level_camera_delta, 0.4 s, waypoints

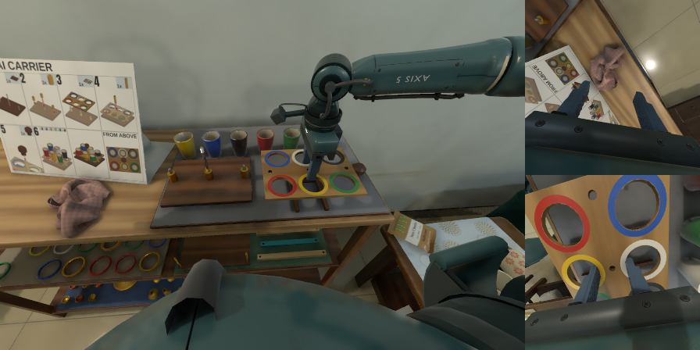R 114 330 345, -1 100 1, -6 -1 100, 41. L -458 176 231, 3 99 13, -73 11 -68, 70. Base. Head -14 46. Camera 1212, 0 72 70, 100 0 0

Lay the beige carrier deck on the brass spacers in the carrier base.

R448432493500499499490 L500500500499500500500 B500500500 E500500
